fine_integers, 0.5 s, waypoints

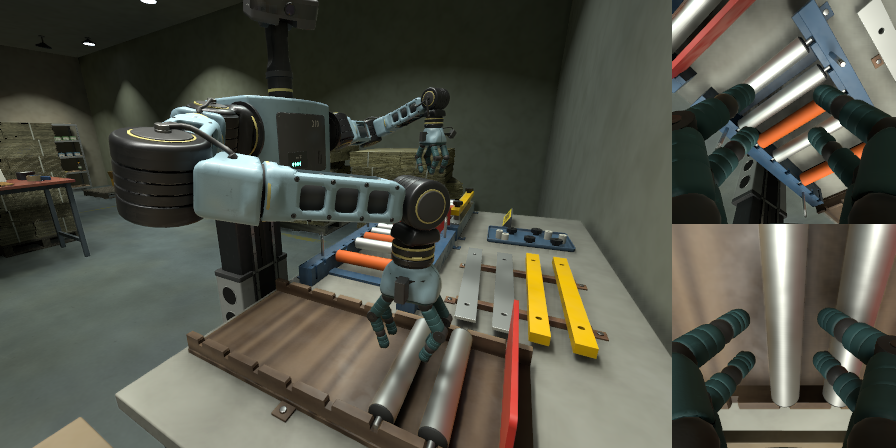R 463 -230 70, -1 0 -100, 100 0 -1, 46, tips 18 -31 131, 19 31 131, -19 31 131, -19 -31 131. L 333 420 260, 0 0 -100, 78 -62 0, 40, tips 19 28 131, 19 -28 131, -19 -28 131, -19 27 131. Base. Camera 575 -630 379, -49 83 -28, 86 50 -3
46316,-23016,6965,-22212,-22123,65,4648,1832,-3140,13103,1857,3128,13127,-1857,3097,13061,-1857,-3119,13142,33303,41989,26031,28255,13675,44,4000,1857,2801,13088,1857,-2819,13125,-1857,-2819,13125,-1857,2742,13138,0,0,0

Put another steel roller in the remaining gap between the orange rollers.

46295,-22849,3438,-22281,-22188,35,4628,1833,-3135,13107,1857,3118,13133,-1857,3131,13066,-1857,-3112,13149,33292,42007,26023,28238,13667,36,3996,1857,2847,13140,1857,-2771,13146,-1857,-2771,13146,-1857,2778,13144,1,-2,0
